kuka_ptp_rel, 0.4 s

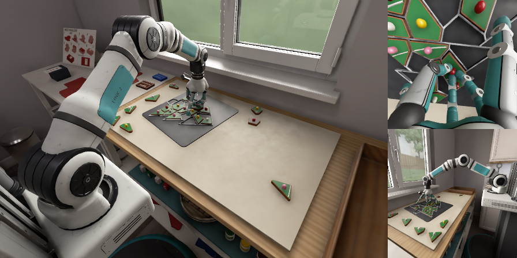R joints -16 55 65 5 60 70, 708 206 54, -3 6 -100, 55 -83 -7, 10, tips 0 -14 147, 103 -33 137, 8 10 147, -8 10 146, -102 -33 138. Torso joints 624. Base. Camera 47 -381 613, 56 53 -63, 64 -76 -7

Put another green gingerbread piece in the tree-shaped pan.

PTP_REL {A1 -0.07, A2 0.74, A3 -0.17, A4 0.03, A5 -0.57, A6 0.01}
GRIP(0.0)
